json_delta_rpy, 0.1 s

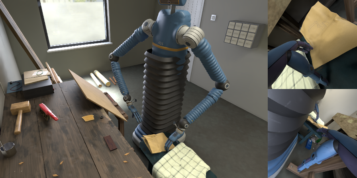R 276 -98 410, -2 21 -98, 9 97 21, 116, tips 16 -20 141, 26 152 119, 4 172 118, -17 156 119. L 207 358 375, -1 0 -100, -100 1 1, 116, tips 15 27 139, 23 -111 142, 6 -114 141, -10 -112 137. Camera 1142 1066 1569, -51 -71 -48, -81 58 1

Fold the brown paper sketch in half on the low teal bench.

{"left": {"position": {"x": 1.8, "y": 0.2, "z": 0.1}}}
